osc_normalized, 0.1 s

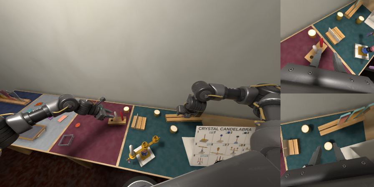R 436 -402 1054, 32 -11 -94, -34 -94 0, 38. L 573 87 1036, 17 -58 -80, -96 -27 -1, 36. Base. Camera 130 -21 1618, 71 -18 -68, -25 -97 0

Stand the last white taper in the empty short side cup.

[0.000, 0.000, 0.000, 0.000, 0.000, 0.000, 0.31, 0.085, 0.020, -0.040, -0.018, -0.003, 0.041, 0.34, 0.000, 0.000, 0.000]
